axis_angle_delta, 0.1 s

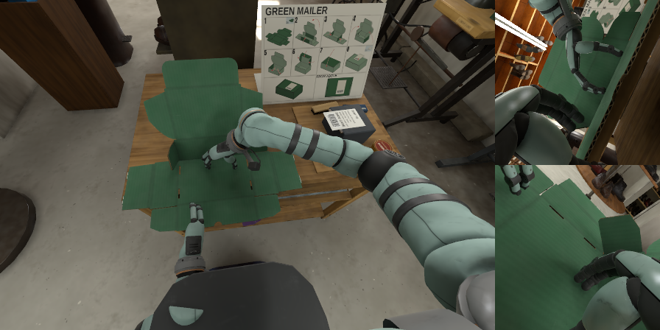R 490 12 15, 0 -1 -100, 17 99 -1, 67, tips 13 -1 104, 18 79 105, 4 79 105. L 342 98 7, 69 23 -69, -72 23 -65, 48, tips 13 -9 104, 18 -70 105, 3 -70 105. Base. Head -8 46. Camera 201 -12 534, 48 -10 -87, -13 -99 4

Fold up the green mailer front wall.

right position: -0.2 -0.2 -1.1; rotation: -0.94 0.32 0.09 2.3; gripper: 6.8; thumb: 0.0 0.0 0.0; index: 0.0 0.0 0.0; middle: 0.1 0.1 0.2
left position: 0.1 0.0 0.0; rotation: -0.47 0.85 -0.24 0.1; gripper: 4.8; thumb: 0.0 0.0 0.0; index: 0.0 -0.1 0.0; middle: 0.0 0.0 0.0
head: 0.1 0.0
